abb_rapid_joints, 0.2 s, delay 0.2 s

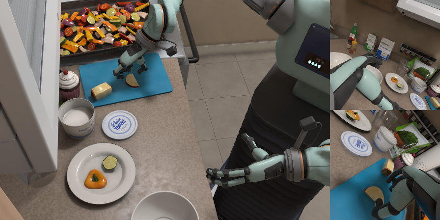R joints -48 68 31 136 59 -71 78, 264 -482 33, 1 0 -100, 87 -49 1, 28, tips 13 11 91, 13 67 92, 5 37 63. L joints 42 21 -37 121 52 -65 109, 420 -97 193, -11 -93 -36, -99 12 0, 81, tips 13 21 97, 18 -99 98, 3 -100 99. Torso joints 304. Camera 815 -10 822, -52 -32 -80, -59 81 5
T_ROB_R: MoveAbsJ [-47.8,67.7,31.0,135.9,59.0,-71.4,78.4], vmax, fine, tool0;
T_ROB_R: g_MoveTo 27.8;
T_ROB_R: Set_thumb [13.3,11.3,90.7];
T_ROB_R: Set_index [13.1,66.7,91.5];
T_ROB_R: Set_middle [5.3,36.7,62.6];
T_ROB_L: MoveAbsJ [42.1,21.4,-36.8,120.6,52.1,-64.6,109.1], vmax, fine, tool0;
T_ROB_L: g_MoveTo 80.6;
T_ROB_L: Set_thumb [12.9,20.6,97.5];
T_ROB_L: Set_index [18.2,-98.9,97.8];
T_ROB_L: Set_middle [3.4,-99.7,99.3];
Set_torso [304.3];

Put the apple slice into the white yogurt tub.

T_ROB_R: MoveAbsJ [-45.0,65.6,25.3,134.4,53.3,-70.3,79.3], vmax, fine, tool0;
T_ROB_R: g_MoveTo 28.0;
T_ROB_R: Set_thumb [13.2,11.1,90.6];
T_ROB_R: Set_index [13.1,66.9,91.6];
T_ROB_R: Set_middle [5.0,36.7,63.2];
T_ROB_L: Set_thumb [12.8,20.7,97.4];
T_ROB_L: Set_index [17.9,-99.5,97.8];
T_ROB_L: Set_middle [3.3,-99.9,99.3];
